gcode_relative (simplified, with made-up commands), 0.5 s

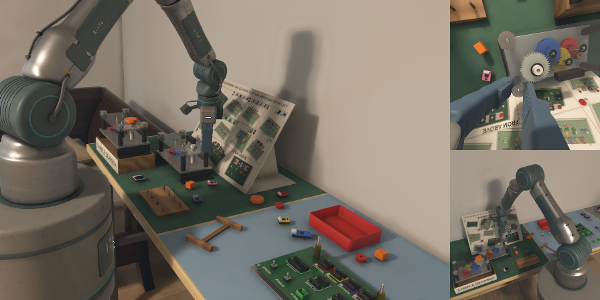R 405 428 901, 0 14 -99, 4 99 14, 22. Base. Camera 326 -850 1363, 10 93 -35, 99 -9 5

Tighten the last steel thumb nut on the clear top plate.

G91 G1 X5.7 Y-2.2 Z-0.2 A-0.2 B0.1 C-31.1 S16.2
